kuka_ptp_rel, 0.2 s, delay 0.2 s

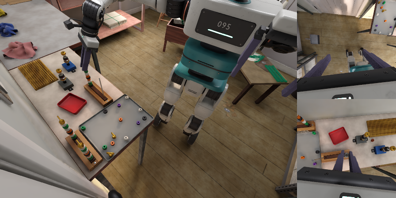R joints 85 89 -83 110 -106 78 51, 447 -512 169, 33 -18 -93, -49 -87 0, 19. L joints 131 38 -94 100 126 -104 66, 380 159 393, 0 0 -100, 0 -100 0, 128. Torso joints 393. Base. Camera 802 9 667, -56 -25 -79, -49 87 8

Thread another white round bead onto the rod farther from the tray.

R: GRIP(30.7)
